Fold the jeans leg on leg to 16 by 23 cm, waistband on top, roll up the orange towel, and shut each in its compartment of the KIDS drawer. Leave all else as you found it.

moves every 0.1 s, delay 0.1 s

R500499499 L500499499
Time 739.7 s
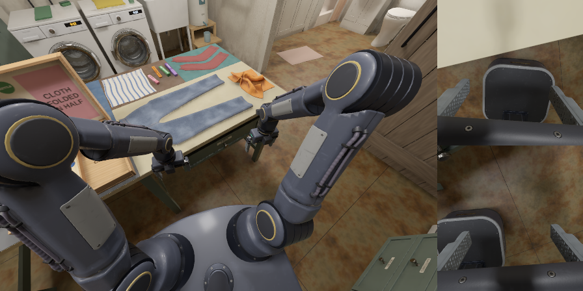C556 R547663358500600500596500528110e558544309 L451663325500600500596500528110e439541280 E484556

R500497499 L500497499
R500492499e500493501 L500492499e500493501
R499485499e499485502 L499485499e500485502
R499479499e499479501 L499479499e500480501
R500474499e500478498 L500475499e499478498
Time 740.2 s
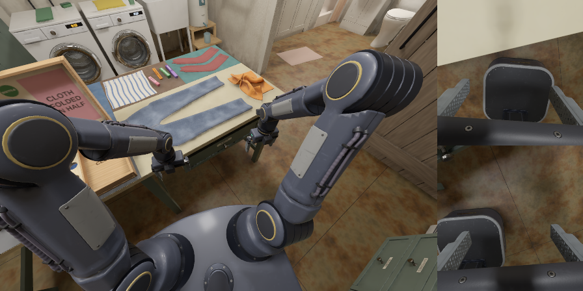C556 R547663358500600500596500528110e558545309 L451662325500600500596500528110e439542280 E484556

R500471500e501477496 L500472500e499477496
R500475499e501479498 L500476499e499479498
R499480499e500480501 L500480499e500480501
R500482499e499481503 L500482499e501481502
R500480499e499480502 L499480499e501480502
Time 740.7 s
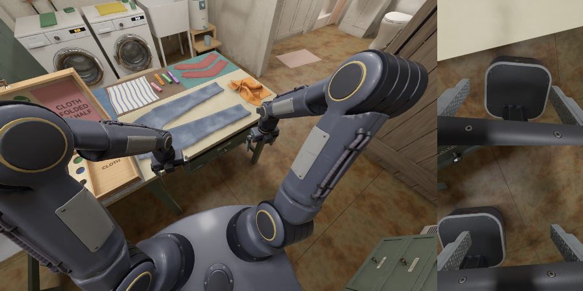C556 R547661358500600500596500528110e559544308 L452661325500600500596500528110e438542279 E484556

R500478499e500479501 L499479499e500479501
R499479499e500479501 L500479499e500479501
R500478499e500479501 L500478499e500479501
R500479499e500479501 L500479499e500479501
R500482499e499480503 L500482499e501480503
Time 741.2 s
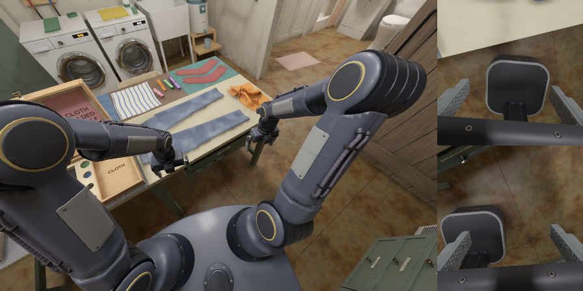C556 R547661358500600500596500528110e559545308 L451661325500600500596500528110e438542279 E484556

R499488499e498485505 L500488499e502485505
Le501493504
R500498499
hold
hold
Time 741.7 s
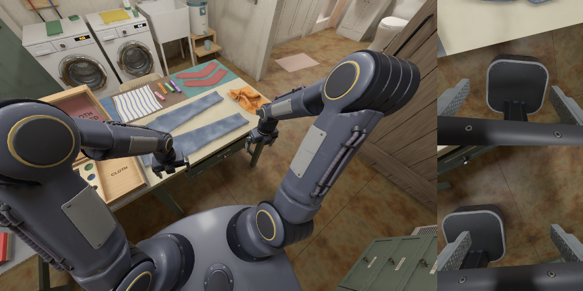C556 R547663358500600500596500528110e558544309 L452663325500600500596500528110e439541280 E484556

hold
B501499500
B504495504
B511488509
B520480515
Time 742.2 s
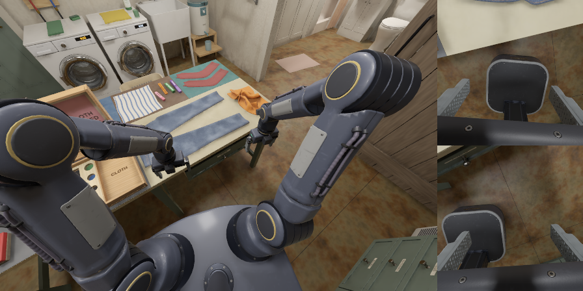C556 R547663358500600500596500528110e559544309 L452663326500600500596500528110e439541280 E484556

B527472521
B534466526
B539460530
B543457533
B547454536
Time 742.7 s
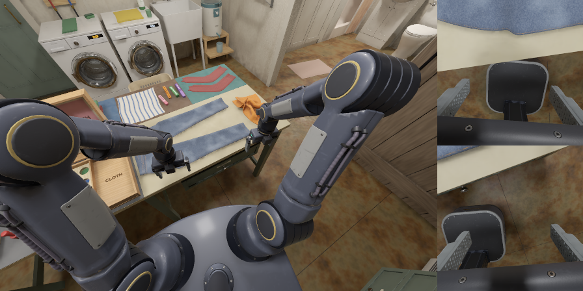C556 R547663358500600500596500528110e558544306 L452663326500600500596500528110e438542279 E484556

B548453536
B547453536
B545454536
B543457534
B539460530
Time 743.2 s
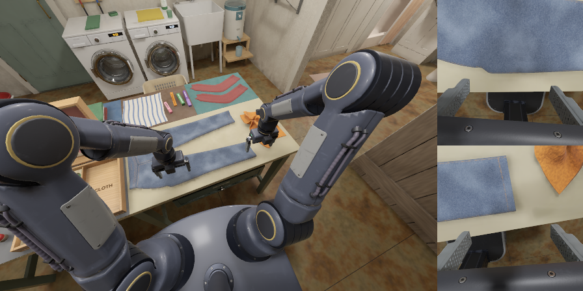C556 R547663358500600500596500528110e557544305 L451663325500600500596500528110e437541278 E484556

B535465526
B528471522
B521479516
B513487510
hold
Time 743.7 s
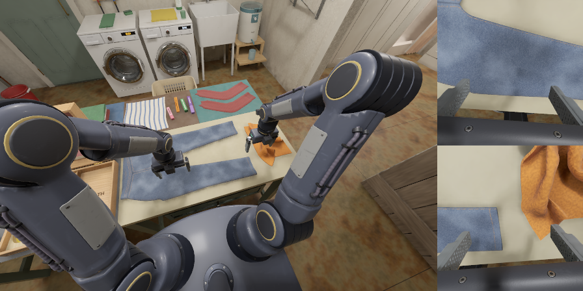C556 R546663357500600499596500528110e558544307 L451663325500600500596500528110e438541278 E484556

hold
hold
R497500504500503500460 L495500502500497500460
R494502510500507500460 L490502507500493500460
R490503514500511500460 L483503511500488500460
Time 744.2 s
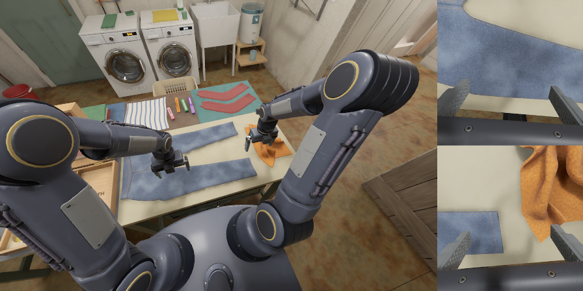C556 R546663360500600500597500525110e558544310 L450663326500600500595500531110e439541280 E484556

R487503516500515500500 L479504512500485500500
R486503518500516500500 L476504513500484500460
R486503518500516500460 L476503513500484500465
R486503518501516500471 L477503513500484500500
R487503518501516500500 L477503513501484500500
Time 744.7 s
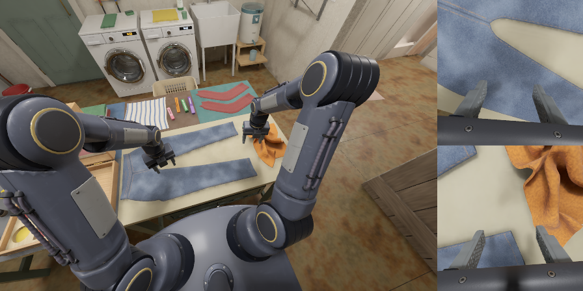C556 R540665368500600499600500500070e552547317 L440665333500600499584500554063e436544285 E484556

R486503519500516500500 L477503513501484500500
R486503519500516500500 L477504513500484500500
R486504518501515500500 L478504514500484500500
R486504518501516500500 L477504514500484501500
R487503518500516500500 L477503513500484501500
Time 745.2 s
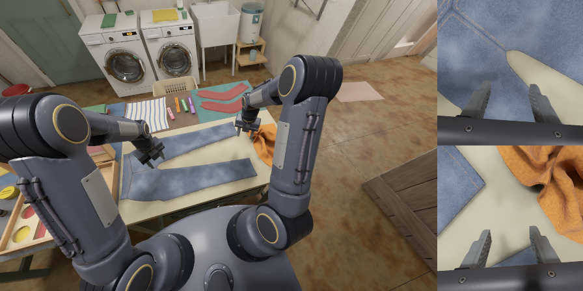C556 R532667379500600500595500468052e544552325 L427667341500600500562500578052e434548290 E484556

R487503519500516500500 L476503514501484500500
R487503519500515500500 L477504513501484500500
R487503518501516500500 L478503513500484500500
R487503518501516500500 L478503513500485500500
R486503518500516500500 L477503513501484500500
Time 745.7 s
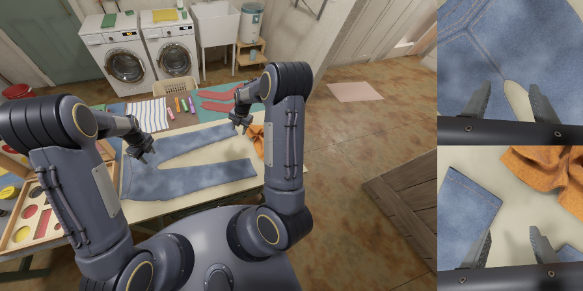C556 R525670390500600500581500441052e536558331 L414670349500600500536500593052e431553297 E484556

R486504519500516500500 L477504514501484500500
R487504519501516500500 L477504514500484500500
R487503519501516500500 L477504514500484500500
R486503519500516500500 L477503513500484500500
R486503518500516501500 L477503513500484500500
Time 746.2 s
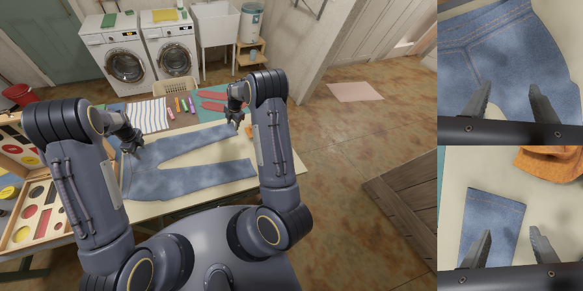C556 R517672400500600500560500420052e528566337 L402672357500600500507500600052e428560303 E484556

R487504518501516501500 L477503513500484501500
R487504518501515500500 L478503513501484501500
R487503518500515500500 L478503514501484500500
R490502515500512500500 L482503510500487500500
R493502511500509500500 L487502507500491500500
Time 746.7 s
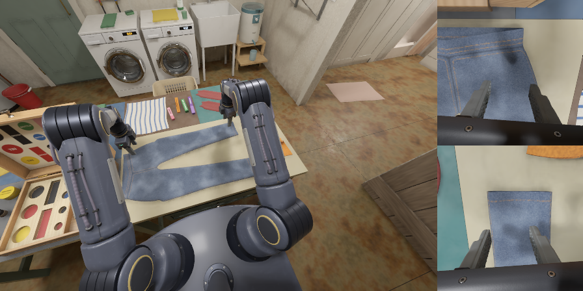C556 R510674411500600500534500406052e521576342 L390674364500600500477500597052e424569309 E484556

R497501505501505500500 L494500504501496500500
hold
L501499499
hold
hold
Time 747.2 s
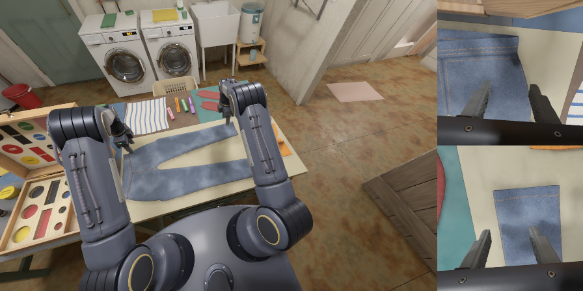C556 R509674413500600500528500404052e520580343 L387675366500600500472500596052e423572310 E484556

hold
hold
L501498499
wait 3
R500504499 L500505500500499500500
R501510498 L499511501
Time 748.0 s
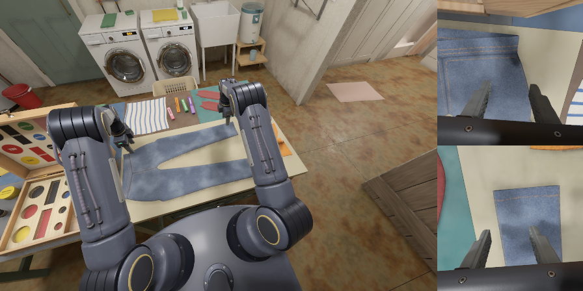C556 R509675413500600501529500404052e520580343 L388674366500600500472500596052e423571310 E484556

R501518498 L499518503
R501521498 L499521504
R501519499499500500500 L500520503
R501513499 L500514502500500501500
R500506498 L500506500
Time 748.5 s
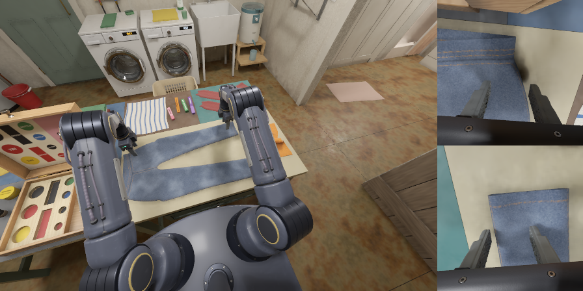C556 R509683412500600500529500404052e519584345 L387684367500600500471500596052e421578314 E484556

R500502498 L500501499
L500499499500500500500
hold
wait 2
R501498499
hold
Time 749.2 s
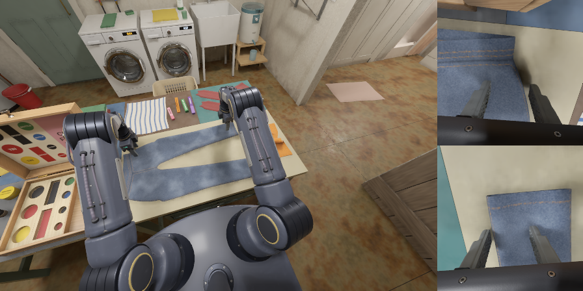C556 R509685412500600499529499404052e519586346 L387686368500600500471500596052e422580315 E484556

hold
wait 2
R500501499 L500501499
R500502499 L500502499
R501503499 L500503499
R501502499 L501503499
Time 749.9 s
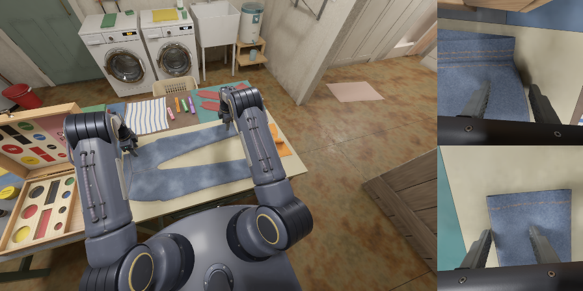C556 R509686412500600499529499404052e519586346 L387686368500600500471500596052e421580315 E484556

R500502499 L501503499
R500503499 L500502499
R500503499 L500502499
R500502499 L501503499
R500502500 L500503499
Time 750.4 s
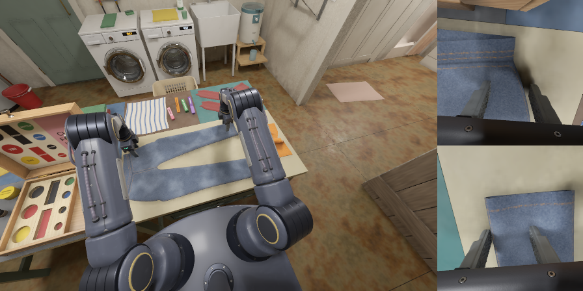C556 R509688412500600499529499404052e519587346 L387688368500600500471500596052e421581315 E484556

hold
R500502499500500500497
R501502499501500500509
L500503499
R500502499500500500490
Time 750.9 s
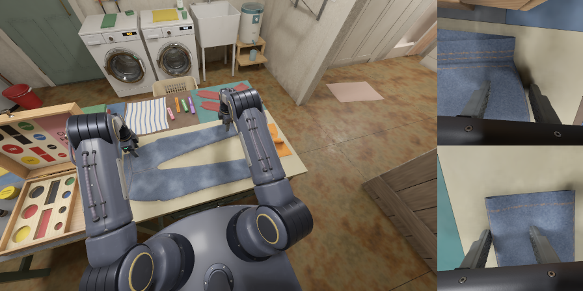C556 R509688413500600499528499404053e519588347 L387688368500600499471501596052e421582316 E484556

R500502499500500500500
hold
hold
R501502499501500500509
hold
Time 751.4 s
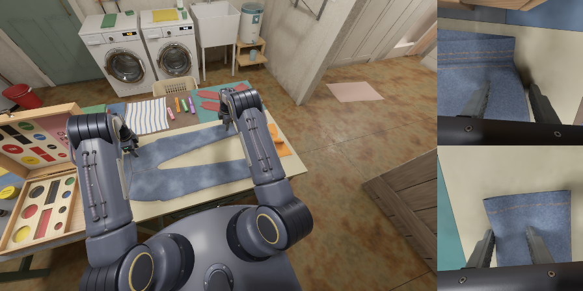C556 R509688413500600499528499404043e519588347 L387688368500600499471501596052e421582316 E484556

hold
hold
hold
R501502498500500500497 L500503498501500500497
L501503498501500500496
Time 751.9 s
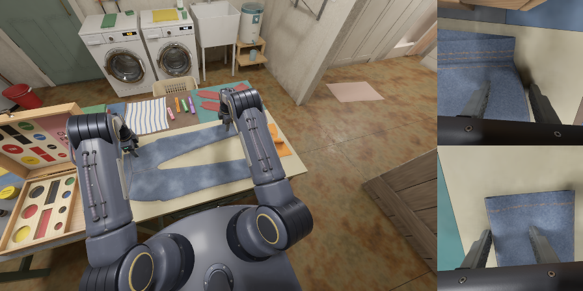C556 R509688413500600500528500404052e519587347 L387688368500600499471501596052e421582316 E484556

R501502497 L501503497
R501502496500500500497 L501502496500500501497
R501502496 L501502496
R501502496501500500497 L501502496501500500497
R502502495 L501503495
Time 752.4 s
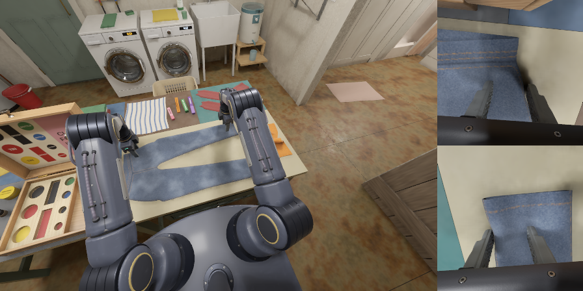C556 R510688412500600499528499404043e519587347 L387688367500600499471501596043e421581315 E484556

R502502495500500500497 L501503495500500500497
R502503496 L502502495
R501503496500500500497 L501502496500500500497
R502503495 L501503496
R502503495500500500497 L501502496500500500497
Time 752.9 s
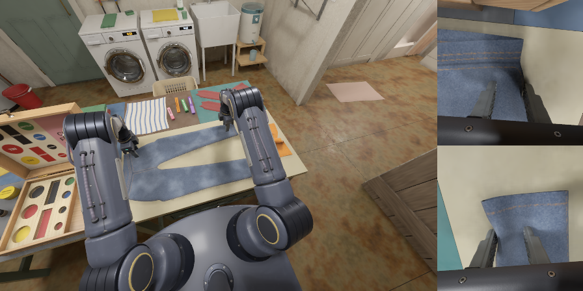C556 R510688411500600500528500404036e519585346 L388688366500600499471501596037e421580315 E484556

R502502495 L501502495
R502503496500500500497 L501503495501500500497
R502503495 L501502495
R501502496500500500497 L501502496500500500497
hold
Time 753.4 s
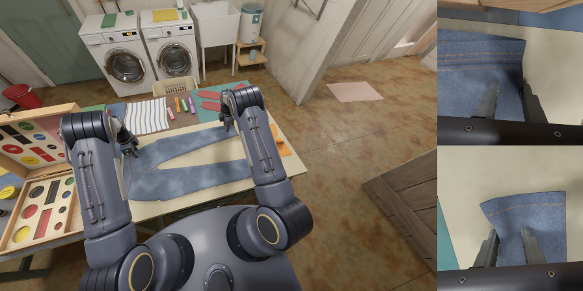C556 R510688409500600499528499404027e520584346 L388688364500600500471500596028e421578314 E484556

R501503499500500500497 L501503498500500501497
hold
R501502499501500500497 L501503499500500500497
hold
R501502499500500500497 L500502499500500500497
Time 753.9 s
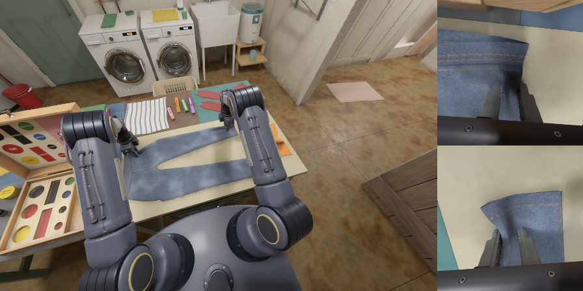C556 R510688409500600500528500404022e519584346 L388688364500600500471500596022e422578315 E484556

hold
R500502499500500500497 L500503499500500500497
hold
R501502499501500500497 L500502499500500500497
R501502499501500500492 L500502499501500500492
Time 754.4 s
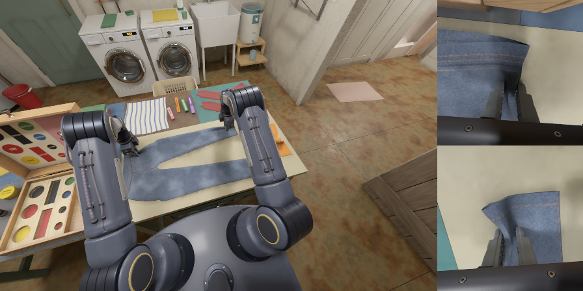C556 R510688409500600499528499404013e519584346 L388688364500600499471501596014e421579315 E484556

R501502500500500500493 L500503499501500500493
L500502499500500500495
L500502499500500501495
R501502499
hold
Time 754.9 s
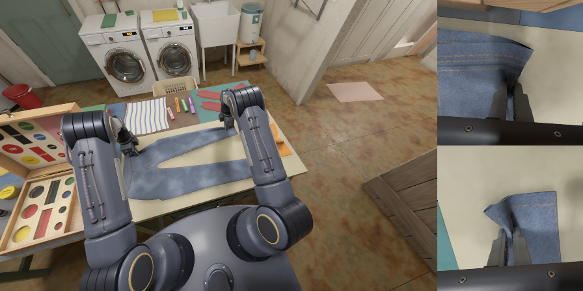C556 R510688409500600499528499404007e520584346 L388688364500600500471500596008e422578315 E484556

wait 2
R501496498 L500497498
R502490496 L501492497500501500500
R503481493501499500500 L502485494
R503475491 L502480492
R503473489501500499500 L502478491
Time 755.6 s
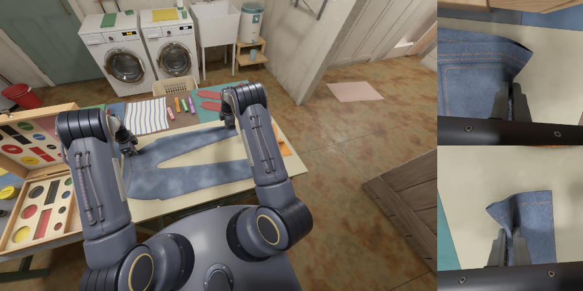C556 R511682407500600500529500404007e520580343 L389683363500600500472500596004e422575312 E484556

R504475488 L502480490
R505476486 L503482488500500500490
R506477484 L504483487
R505478482 L504484486
R505480481 L504486485
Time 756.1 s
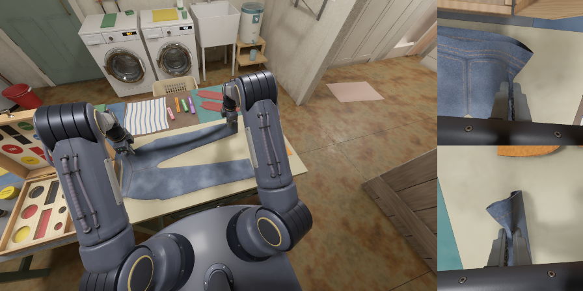C556 R513670400500600501529500404007e522567336 L390674357500600500472500596004e424566307 E484556

R506481480 L505487483
R507482479 L505488482
R508483477 L505489481
R507485475 L505491481
R507489476501500500500 L505493482501500500500
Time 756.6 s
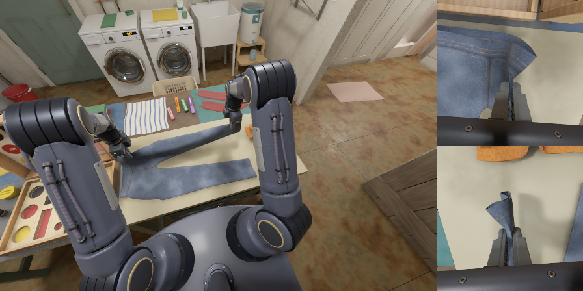C556 R516660389500600501529501404007e525556327 L393668348500600500472500596004e426558300 E484556

R508491476502500501500 L505494482
R508493475502500501500 L505496482502500501500
R508494475502500501500 L505497484503500501500
R506496479502500500500 L504497487
R505498485502500500500 L502498490501500501500
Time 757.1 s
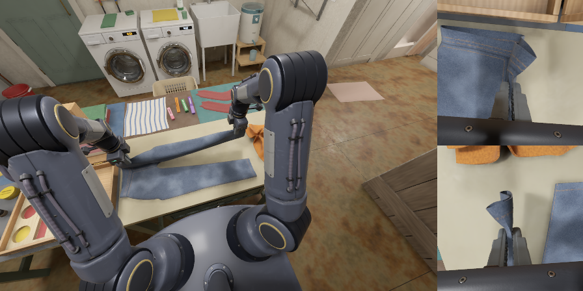C556 R520656376499600504529505404007e531547316 L395665340499600504472496596004e427551292 E484556

R503499491 L501499495501500501500
L501500497
hold
hold
hold
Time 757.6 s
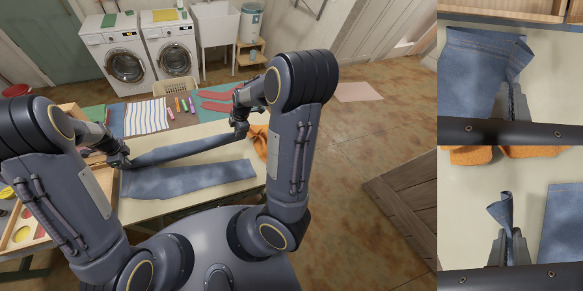C556 R521656373499600506529506404007e532544313 L396665338499600505472495596004e427550290 E484556

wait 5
R501500494501500500500 L501499496502500500500
R503500489503500501500 L502499492503500501500
R505501483505500502500 L503500487505500502500
R506503479506500502500 L503501485506500502500
R506505478506500502500 L503501484507500502500
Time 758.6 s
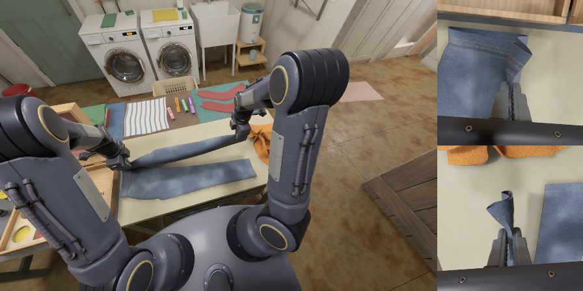C556 R522657370497600509529510405007e534542310 L397666335497600509472491596004e427548287 E484556

R506506479506500502500 L504502484507500502500
R506508480506500502500 L504503485506500502500
R506510480506500502500 L504505486506500502500
R506512482506500501500 L503506487506500502500
R506513483506500501500 L504508487506500502500
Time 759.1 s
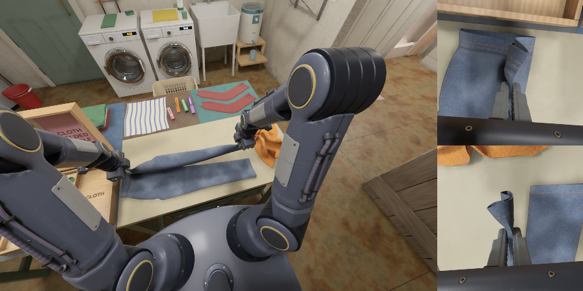C556 R525661359493598521528522406007e539539303 L398667328494598521473479594004e424544280 E484556

R506514483506500502500 L504509488507500502500
R506515482506500502500 L503510488507500502500
R505515483506500502500 L503510489506500502500
R505516484506500501500 L503511489506500502500
R506517485506500501500 L503511490506500502500
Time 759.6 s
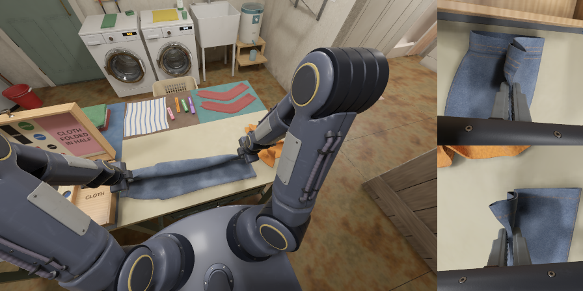C556 R528669350490594531527533410007e541540306 L400673322491594532474467591004e416545276 E484556

R505517485506500502500 L502512491506500501500
R505517485 L503513492505499501500
R504517486503501501500 L503513492
R504514490 L502510494502500501500
R503511492501500500500 L501508496
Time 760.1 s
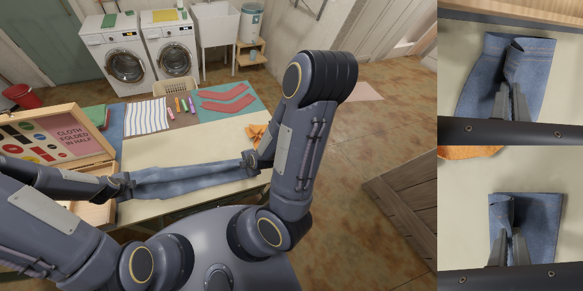C556 R530678343488591539526541413007e541547318 L402680317488591540474459587004e404550275 E484556

R502506495 L501504497
hold
hold
hold
hold
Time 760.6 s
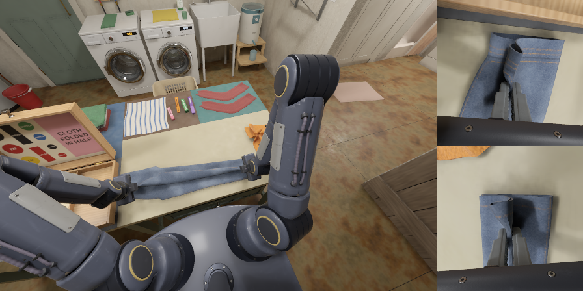C556 R531682341488591540526542413007e540550323 L402682316488591540474458587004e402553277 E484556

hold
hold
hold
R501500500500500500521 L500499499500500500524
hold
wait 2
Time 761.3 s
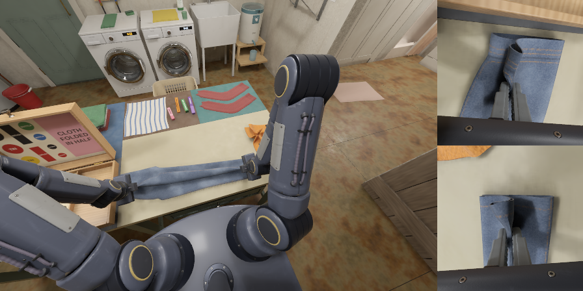C556 R531682341488591540526542413007e541550323 L402682316488591540474458587004e402552277 E484556

hold
hold
hold
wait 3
R501499498499500500500 L501500499499500500500
R501499496497500499500 L501500497497500499500
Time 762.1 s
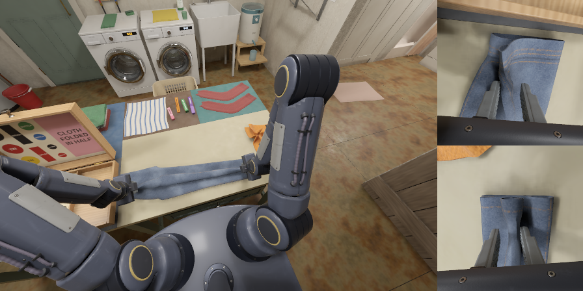C556 R531682341488591540526542413028e541550323 L402682316488591540474458587028e402552277 E484556

R502499494495500498500 L502499494494500498500
R502499491492500498500 L502498491491500497500
R503499489490500498500 L503498490490500497500
R504500488489500497500 L504499488490500497500
R504500487489500497500 L504500486489500497500
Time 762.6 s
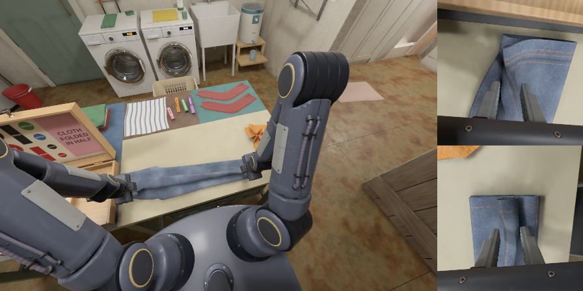C556 R532681337492596527527529408028e541547319 L403682313492596527473472592028e408549278 E484556

R504500486489500497500 L504499485489500497500
R505500485490500497500 L505499484489500497500
R505500484490500496500 L505500483489500497500
R504499486491500497500 L505499484491500498500
R504497488493500498500 L504496485493500498500
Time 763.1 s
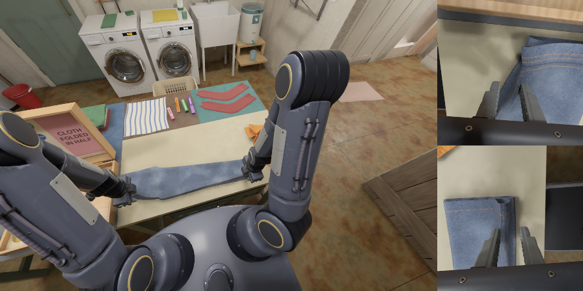C556 R534682329498600508528508404028e538546316 L405682305498600508472492596028e418548283 E484556

R504493489495500499500 L505492487495500498500
R503487490497500499500 L505487488497500499500
R502484492498500499500 L504485490498500500500
R501486494 L503487493
R501492497499500500500 L502491496499500500500
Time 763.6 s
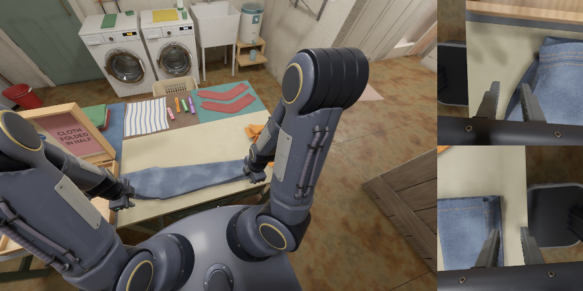C556 R535676325500600501528501404028e538542309 L407676299500600501472499596028e424544280 E484556

R500496499
R501499499
hold
hold
R500499501500497500530 L499499500500503500534
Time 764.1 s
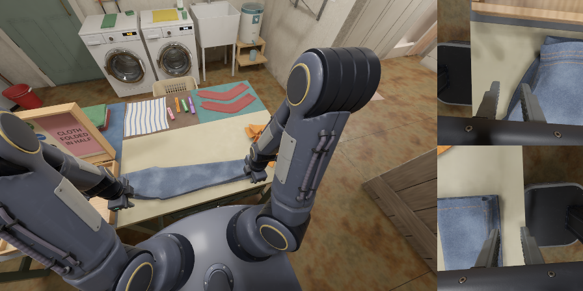C556 R536675324500600500528500404028e539540306 L408675298500600500472500596028e426543278 E484556

R501499503500493500500 L498498503500507500500
R501499505500488500500 L498498505500512500500
R501500506500485500500 L497498507500515500500
R501500506500484500500 L497498507500516500500
R502499506500484500500 L496498507500516500500
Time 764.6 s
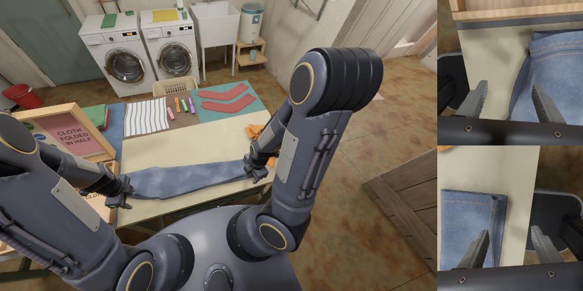C556 R536675327500600500546500411058e541540307 L406674301500600500490500600062e425543278 E484556

R502499507501484500500e509501503 L497498507501516500500
R502499506500484500500e509502503 L496497508501516500500
R501500506500484500500e507502503 L497497508500516500500
R501500506500484500500e506502503 L497498507500516500500
R502499506500484500500e506502504 L496498507500516500500
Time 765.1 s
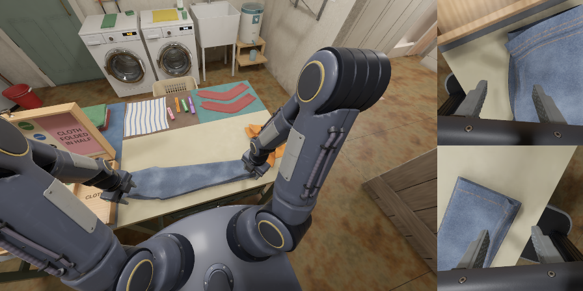C556 R537675331500600500571500429058e545541308 L404673306500600500521500598062e422543278 E484556

R502499506500484500500e506502503 L496498507500515500500
R501500507501484500500e506502503 L497498507500516500500
R501500507501484500500 L497497507500516500500
R501499506500485500500 L496497508500516500500
R502499506500485500500 L496498507500516500500
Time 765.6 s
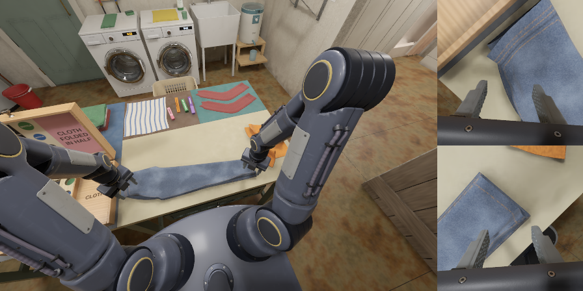C556 R537675335500600500588500453058e548542310 L402672310500600500548500588062e420544277 E484556

R502499507500484500500 L496498507500516500500
R501499506500483500500 L497497507500516500500
R501499506500484499500 L497497508501516500500
R502500506500484499500 L496498507501516500500
R501500506500484500500 L496498507500516500500
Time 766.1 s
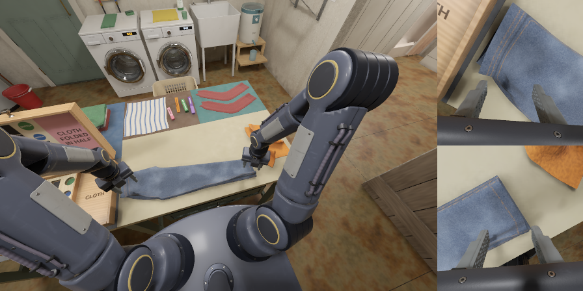C556 R538674338500600500598500481058e551543311 L400671314500600500572500569062e416545277 E484556

R502499506500484500500 L497498507500516500500
R502499507500484500500 L497498507500516500500
R502499506500484500500 L496497507500516500500
R501500506500484500500 L496497508500516500500
R501500506500485500500 L497498507500515500500
